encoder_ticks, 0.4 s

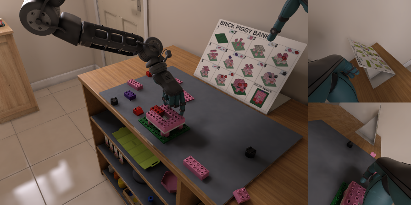R joints -29 36 -58 114 -53 -61 88, 150 -109 89, 6 0 -100, 100 -1 6, 50, tips 16 3 124, 15 92 125, 6 44 74, -10 40 66. L joints 66 21 -81 115 32 -98 85, 459 -29 407, 0 0 -100, -100 0 0, 96, tips 15 12 123, 21 -106 124, 4 -106 125, -13 -107 122. Torso joints 605. Base. Camera 680 -590 614, -66 49 -58, 60 80 -1
1713,2462,1383,3346,1442,1357,3047,50,16,3,124,15,92,125,6,44,74,-10,40,66,2800,2284,1128,3355,2415,935,3013,96,15,12,123,21,-106,124,4,-106,125,-13,-107,122,605,0,0,2048

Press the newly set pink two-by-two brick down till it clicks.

1714,2458,1384,3334,1438,1363,3054,50,15,3,124,15,92,125,6,44,74,-10,41,65,2800,2284,1128,3355,2415,935,3013,96,15,12,123,21,-106,124,4,-106,125,-13,-107,122,604,0,0,2048
